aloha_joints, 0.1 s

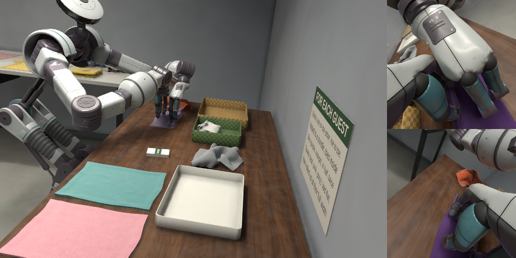R joints 98 44 -62 116 91 -72 -25, 618 -32 830, 0 -1 -100, 0 100 -1, 50, tips 21 23 153, 30 94 154, 6 93 154. L joints 98 31 -59 102 87 -77 -28, 696 -34 833, 0 1 -100, 0 100 1, 50, tips 21 -23 153, 29 -93 155, 6 -93 154. Torso joints 292. Base. Camera 1016 -1830 1402, -11 94 -33, 98 15 9
[1.715, 0.538, -1.023, 1.775, 1.514, -1.350, -0.489, 0.42, 0.021, -0.023, 0.153, 0.029, -0.093, 0.155, 0.006, -0.093, 0.154, 1.712, 0.765, -1.081, 2.027, 1.581, -1.262, -0.434, 0.42, 0.021, 0.023, 0.153, 0.030, 0.094, 0.154, 0.006, 0.093, 0.154, 0.292, 0.000, 0.000, 0.000]

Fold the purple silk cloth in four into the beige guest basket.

[1.711, 0.538, -1.024, 1.775, 1.512, -1.348, -0.491, 0.42, 0.021, -0.023, 0.153, 0.029, -0.093, 0.155, 0.006, -0.093, 0.154, 1.708, 0.765, -1.082, 2.027, 1.577, -1.259, -0.436, 0.42, 0.021, 0.023, 0.153, 0.030, 0.093, 0.154, 0.006, 0.093, 0.155, 0.292, 0.000, 0.000, 0.000]
